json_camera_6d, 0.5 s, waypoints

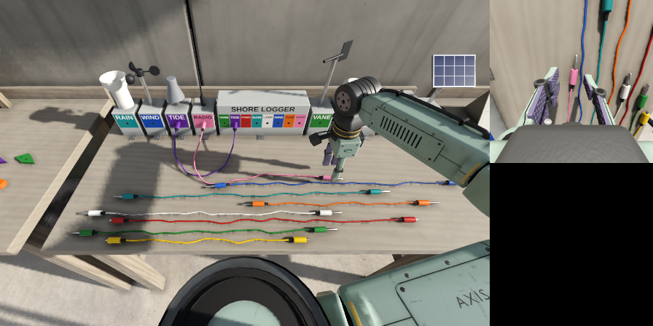R 264 14 652, 10 64 77, 0 77 -64, 44. Base. Head 0 50. Camera 564, 0 -64 -77
{"arm": {"position": [0.264, 0.014, 0.652], "rotation": [0.995, -0.064, -0.080, -0.001, 0.770, -0.638], "gripper": 0.044}, "base": [0.000, 0.000, 0.000], "head": [-0.002, 0.880]}

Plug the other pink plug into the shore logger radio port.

{"arm": {"position": [0.248, 0.035, 0.671], "rotation": [0.987, 0.030, -0.159, -0.125, 0.764, -0.633], "gripper": 0.021}, "base": [0.000, 0.000, 0.000], "head": [-0.001, 0.879]}
